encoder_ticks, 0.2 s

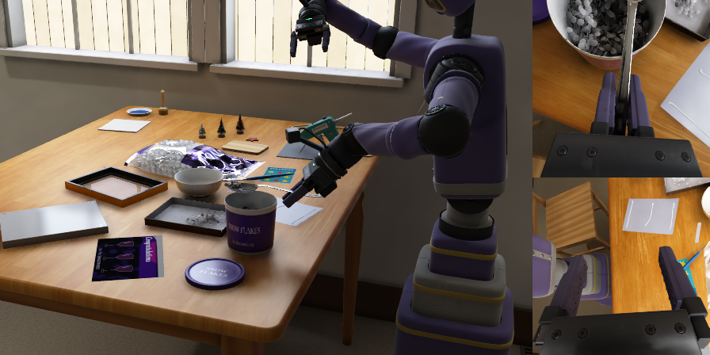R joints 97 38 -57 74 -51 92 -37, 407 -68 326, -15 81 -57, 97 3 -22, 68. L joints 118 97 -137 139 -160 61 84, 337 309 92, 68 23 -70, 32 -95 0, 10. Torso joints 277. Camera -1 1486 580, 29 -89 -34, -95 -32 1
3152,2486,1397,2888,1471,3091,1622,68,3385,3150,495,3630,224,2746,3003,10,277

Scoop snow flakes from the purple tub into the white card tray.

3151,2486,1398,2888,1472,3091,1621,68,3368,2874,496,3584,271,2892,3277,0,277
